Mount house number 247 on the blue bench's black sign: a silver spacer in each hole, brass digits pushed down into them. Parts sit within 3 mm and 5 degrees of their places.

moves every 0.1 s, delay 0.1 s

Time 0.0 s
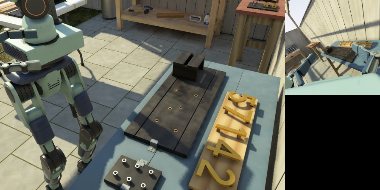C537 R430580410593511534532516407138e342520452

hold
B501497500
B504491500
B509483500
B513476500
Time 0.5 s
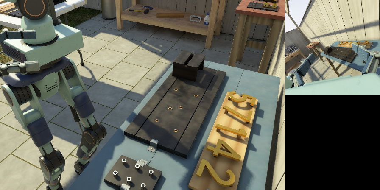C537 R429580407593511534532516407138e341520450

B514472500
B514471500
B513473500
B511478500
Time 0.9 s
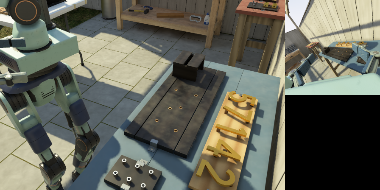C537 R426580393593511534532516407138e338520438

B507486500
hold
hold
hold
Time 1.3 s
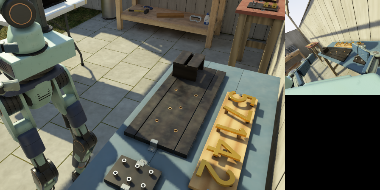C537 R425580388593511534533516407138e337520430

hold
hold
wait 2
R502501499
R506504497500501502500
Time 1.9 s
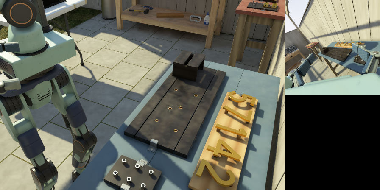C537 R425580388593511534532516407138e337520431

R512509494501502504500
R519513492501503506500e505501493
R526517489501504507500e506502491
R531521487502505509500e510501488
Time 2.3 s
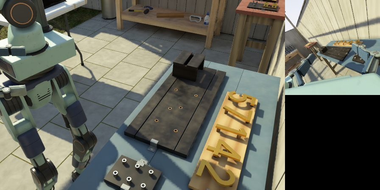C537 R430584386593515532529519406138e338520428

R535524485502507511500e514500487
R538527484501508512500e516500486
R541529484501509513500e518500485
R544531483501511514500e521500484
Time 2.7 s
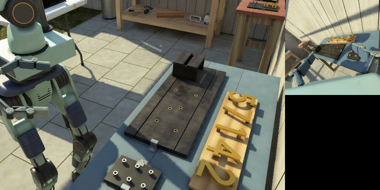C537 R443592380593527526519524405138e344521422

R545531483500512514500e524499484
R545530484499513513500e526499484
R544529485499514513500e527500485
R542527486498515513500e528500486
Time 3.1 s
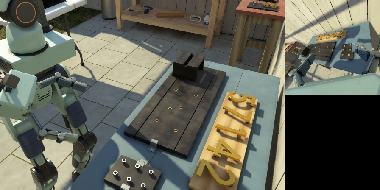C537 R465608372588546510497527404138e354522414

R540524488497515512500e529500487
R537520491496515510500e530500488
R535517493495516509500e531501489
R531514494495516508500
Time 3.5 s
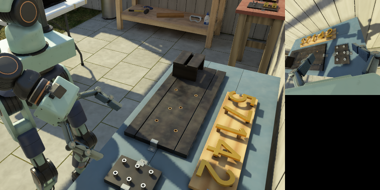C537 R483618366579560491472522406138e367522407

R528509496495515506500
R525505498494514505500e529501493
R522502500494514503500e529500495
R519499502494512502500e526501497
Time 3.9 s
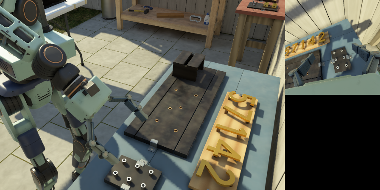C537 R496623364568566469450511414138e380523403

R515498503494511501500e523502498
R512496503495509501500e520501499
R510495503495508500500e517501499
R507496503496506500500
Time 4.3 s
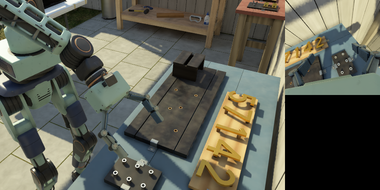C537 R503622365560564453437503423138e391523402

R505497503497504500500
R503497501498503499500
R502498501
hold
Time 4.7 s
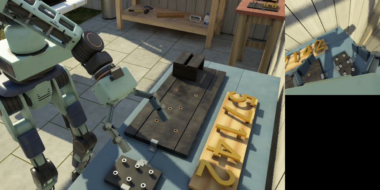C537 R505620367557562446431500428138e395524402

hold
R501507499500500500460
R501514499500500500460
R502521499500500500460
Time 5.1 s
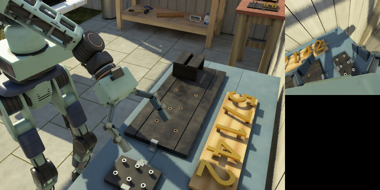C537 R506621367557561445431500428136e396525402

R502525498500500500460
R502528498500500500460
R501528498500500500460
R501527500500500500460
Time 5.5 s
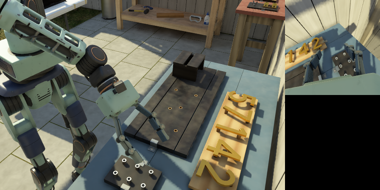C537 R506632366557562445431500428085e398534396

R501524500500500500462
R501522500
R500518499
R499513499
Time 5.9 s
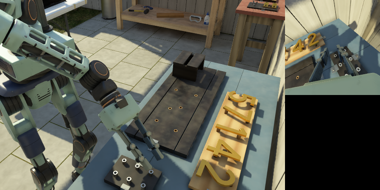C537 R507643366557562446431500428032e400544392

R500510500
R500506500
R500503500
hold
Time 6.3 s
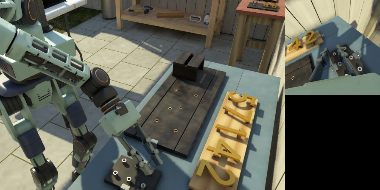C537 R507648365557562446431500428032e401548391

hold
hold
R498503501
R497506502
R497509502
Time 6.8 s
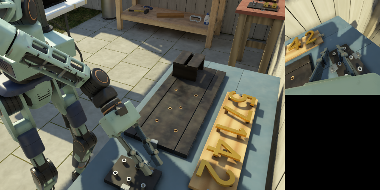C537 R507648366557562446431500428032e400549391

R498511501
R499509500
R500506499
R500503499
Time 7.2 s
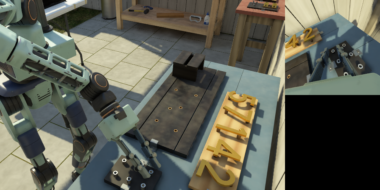C537 R506652366557562446431500428032e400552390

hold
hold
R500500501500500500468
hold
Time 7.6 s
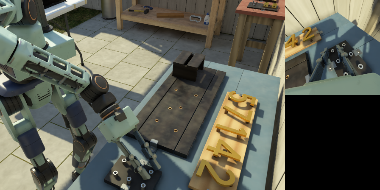C537 R506653366557562446431500428032e400553389

hold
hold
hold
hold
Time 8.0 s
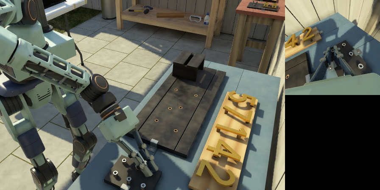C537 R506653366557562446431500428012e400553389

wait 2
R500496500
R500492500
R500487500
R500485500
